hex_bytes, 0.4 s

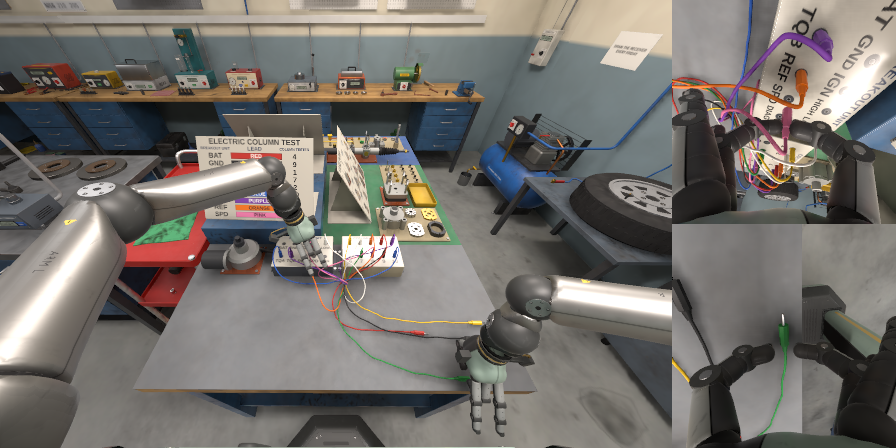R 321 658 136, 0 100 -10, -1 -10 -100, 18, tips 0 -19 129, 23 102 129, 0 17 130, -23 99 133. L -77 581 475, 28 96 2, -26 6 96, 6, tips 0 15 129, 23 -89 140, 0 -9 131, -23 -78 145. Base. Head 0 44. Camera 685, 0 70 72, 100 0 0

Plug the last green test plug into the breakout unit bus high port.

83D80C8297FF7FB81BDA78008008008008008008008008008008117E780C80A826800800800FFF800800800800800800800800800800800800800800800800800
